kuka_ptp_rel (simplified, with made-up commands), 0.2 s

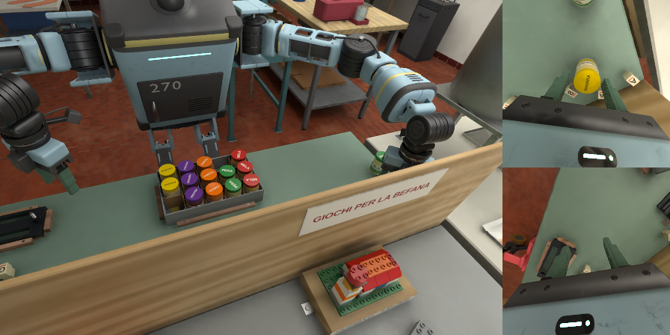R joints 134 69 -101 121 -80 93 -83, 409 -328 155, 0 0 -100, 70 71 0, 61. L joints 118 49 -104 57 98 -82 -38, 603 480 63, 1 0 -100, 71 71 1, 61. Torso joints 432. Base. Camera 917 -95 631, -64 28 -72, 35 94 6

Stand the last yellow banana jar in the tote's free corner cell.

L: PTP_REL {A1 -0.02, A2 -0.02, A3 0.04, A4 0.04, A5 -0.04, A6 0.00, A7 0.05}
L: GRIP(20.6)
